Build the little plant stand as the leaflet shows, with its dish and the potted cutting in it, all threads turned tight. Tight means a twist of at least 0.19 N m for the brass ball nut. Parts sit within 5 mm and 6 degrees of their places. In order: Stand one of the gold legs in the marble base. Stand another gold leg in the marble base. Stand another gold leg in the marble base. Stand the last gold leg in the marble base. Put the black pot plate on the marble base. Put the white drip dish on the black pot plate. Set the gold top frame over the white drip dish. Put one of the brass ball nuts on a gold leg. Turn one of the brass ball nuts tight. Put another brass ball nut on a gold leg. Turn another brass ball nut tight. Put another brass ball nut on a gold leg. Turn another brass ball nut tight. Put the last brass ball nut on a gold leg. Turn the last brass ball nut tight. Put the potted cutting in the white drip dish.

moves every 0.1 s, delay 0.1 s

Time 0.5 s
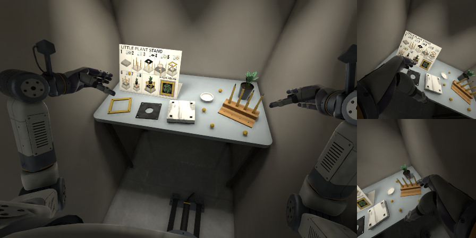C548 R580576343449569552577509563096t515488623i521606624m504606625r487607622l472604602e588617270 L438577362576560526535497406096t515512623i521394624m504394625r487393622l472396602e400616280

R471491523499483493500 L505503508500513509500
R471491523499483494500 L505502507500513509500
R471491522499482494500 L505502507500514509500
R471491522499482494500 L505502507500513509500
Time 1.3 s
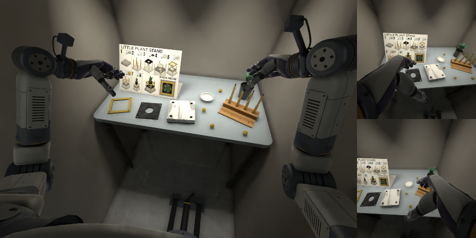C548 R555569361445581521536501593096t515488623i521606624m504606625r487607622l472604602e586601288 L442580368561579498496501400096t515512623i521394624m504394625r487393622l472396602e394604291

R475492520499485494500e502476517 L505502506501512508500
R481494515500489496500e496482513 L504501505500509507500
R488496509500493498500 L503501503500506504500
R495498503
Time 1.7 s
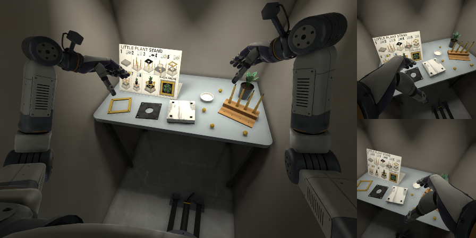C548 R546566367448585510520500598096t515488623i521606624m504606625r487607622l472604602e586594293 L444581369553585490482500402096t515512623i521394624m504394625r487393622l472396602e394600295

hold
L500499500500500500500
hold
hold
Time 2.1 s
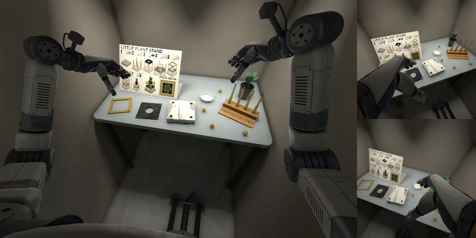C548 R546566368448585510519500598096t515488623i521606624m504606625r487607622l472604602e585593294 L444581370552585490481500402096t515512623i521394624m504394625r487393622l472396602e394599296

B504500500
B513500500
B526500500
B539500500
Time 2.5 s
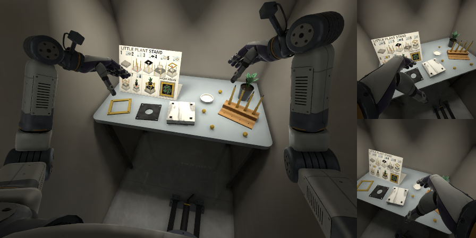C548 R546566368448585510519499598096t515488623i521606624m504606625r487607622l472604602e585593294 L444580370552585490481501402096t515512623i521394624m504394625r487393622l472396602e394599296

B549500500
R501503506 B556500500
B561500500
B563500500
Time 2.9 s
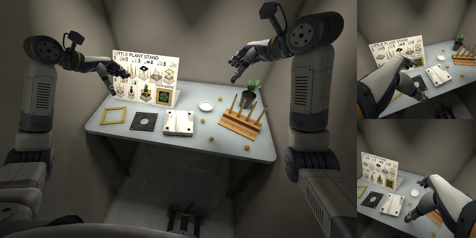C548 R546566368448585510519500598096t515488623i521606624m504606625r487607622l472604602e585593290 L444581369552585490481500402096t515512623i521394624m504394625r487393622l472396602e393599292

B561500500
B557500500
B550500500
B541499500
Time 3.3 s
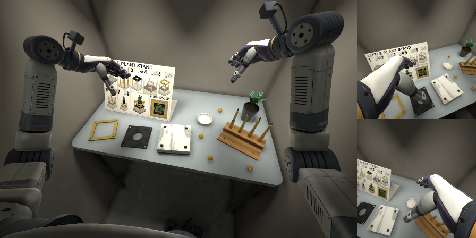C548 R546566368448585510519500598096t515488623i521606624m504606625r487607622l472604602e585593290 L444581369552585490481500402096t515512623i521394624m504394625r487393622l472396602e393599292

B530499500
B518501500
hold
hold
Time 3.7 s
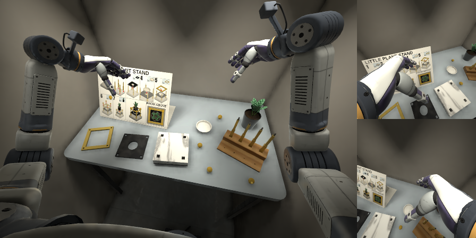C548 R546567368448585510519500598096t515488623i521606624m504606625r487607622l472604602e585593293 L444581369552585490481500402096t515512623i521394624m504394625r487393622l472396602e394599295

hold
hold
hold
hold
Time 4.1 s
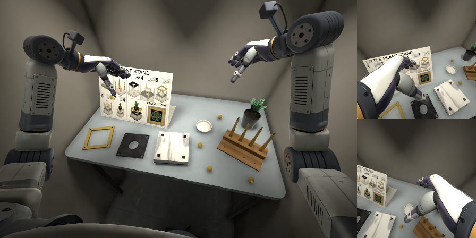C548 R546566368448585510519500598096t515488623i521606624m504606625r487607622l472604602e585593295 L444581370552585490481500402096t515512623i521394624m504394625r487393622l472396602e394599297

hold
hold
hold
hold
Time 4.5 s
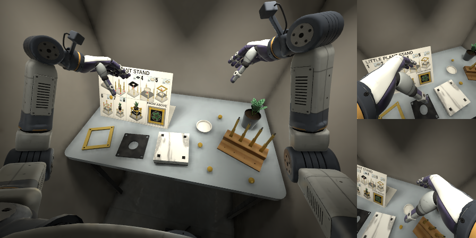C548 R546566368448585510519500598096t515488623i521606624m504606625r487607622l472604602e586593294 L444581370552585490481500402096t515512623i521394624m504394625r487393622l472396602e394599296

hold
hold
hold
hold
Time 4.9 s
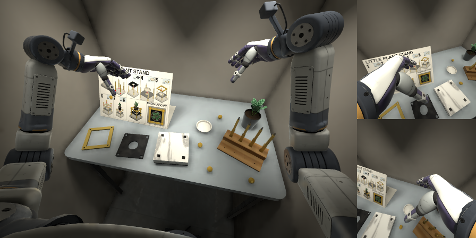C548 R546566368448585510519500598096t515488623i521606624m504606625r487607622l472604602e585593294 L444581369552585490481500402096t515512623i521394624m504394625r487393622l472396602e394599296

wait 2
Lm500502500
Li498500500m500519499r500511501l500502501
Li496500500m500544485r500542494l502524507
Li495500500m502555462r502563467l506554496
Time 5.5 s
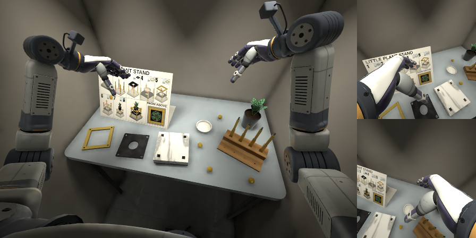C548 R546566368448585510519500598096t515488623i521606624m504606625r487607622l472604602e585593294 L444581369552585490481500402096t515512623i521394624m504400625r487396622l472396603e394599296

Lm502540457r503550448l507560468
Li498500500m502516470l505537455
Lm501504488l501510465
Lm500501494l500500486
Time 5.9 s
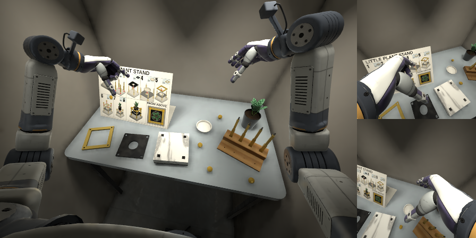C548 R546566368448585510519500598096t515488623i521606624m504606625r487607622l472604602e585593294 L444581369552585490481500402071t515512623i516396624m506456581r490461574l479462576e394599296

Lt500499500i500501500m500500495r500499495l500499494
L507499501500502500500t500488501i500511501
L517498501500504499500t500485501i500513501
L531502502500506498500t500485501i500515501
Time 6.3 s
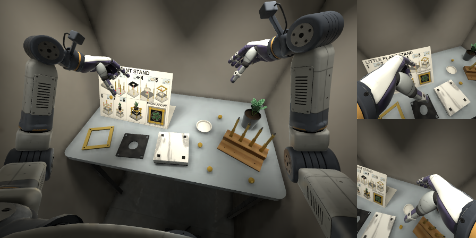C548 R546566368448585510519500598096t515488623i521606624m504606625r487607622l472604602e586593294 L446581370552585489479500402061t515505624i515402625m506456574r490460567l479461560e396599298

L544510502499506498500t500487500i500514500
L551517501499505499500t500486500i500513500
L553520500500505499500t500487500i500512500
L551521500500505498500t500489500i500511500
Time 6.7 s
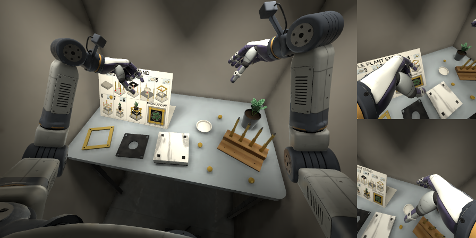C548 R546566368448585510519500598096t515488623i521606624m504606625r487607622l472604602e585593294 L462585370553584484472499404037t515489624i515418625m506456574r490460566l479461560e402602301

L550522500500505498500t500492500i500505500
L550523500500504499500t500499500i500504500
L551524500500504499500t500498500
L551524499500504499500t500494499i500508499m500500499r500500499l500500499
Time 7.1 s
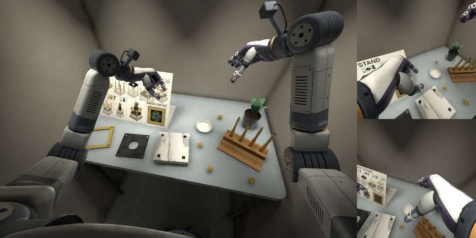C548 R546566368448585510519500598096t515488623i521606624m504606625r487607622l472604602e585593294 L486595370553582480464500407022t515479625i516428625m506456574r490460566l479461560e417608304

L551524499500504498500t500499500i500501500m500500501r499500500l501500500
L550524499500504498500t500492498i500508498m500500499r500500499l500500499
L549525499499504499500t500502500i500497500m500500501r500500501l500500501
L549525499499504499500
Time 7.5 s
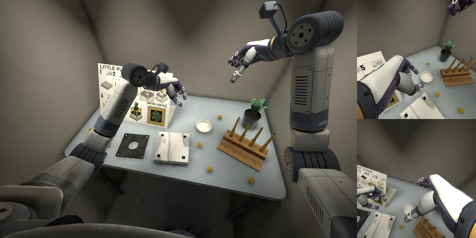C548 R546566368448585510519500598096t515488623i521606624m504606625r487607622l472604602e585593294 L505604370553581476459500409016t515475624i516432625m506456574r490460566l479461559e426611305

L550525499500504499500
L550526498500504499500i499498501e528501502
L549525498500504499500r500500499e517493508
L549526498500504499500e511487514
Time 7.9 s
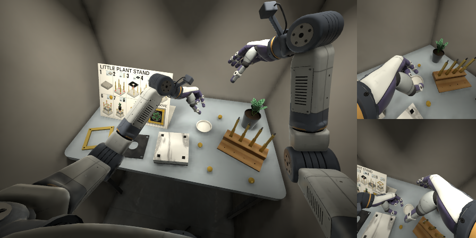C548 R546566368448585510519500598096t515488623i521606624m504606625r487607622l472604602e585593294 L526615369553580472453499412020t515477624i516429625m506456575r490460567l478461560e439613306

L547527498500504499500e517489512
L546528498500504498500e528495505
L546529497500504498500
L539525496500503499500
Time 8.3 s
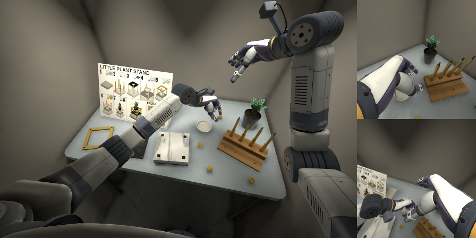C548 R546566368448585510519500598096t515488623i521606624m504606625r487607622l472604602e586593294 L549628368552579467446500416020t515477624i515428626m506456574r490460566l478461560e452608310

L529521495500503499500
L516514496500502499500
L505506499
hold
